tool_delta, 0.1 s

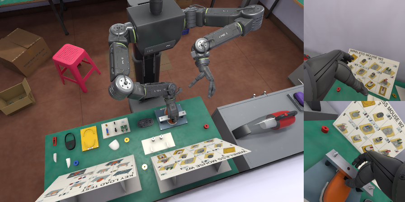R 137 961 450, -1 100 0, 33 0 -94, 45, tips 13 10 105, 19 68 106, 4 68 106, -8 34 56, -17 33 50. L 224 657 437, -42 66 -62, -81 5 59, 81, tips 13 10 103, 18 -89 104, 3 -89 105, -11 -90 102, -24 -88 86. Base. Camera 1028, 0 87 50, 100 0 0

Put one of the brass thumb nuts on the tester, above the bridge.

R499501495500500500499t499501500i501500500m501500500r500500500l500500500 L500500500
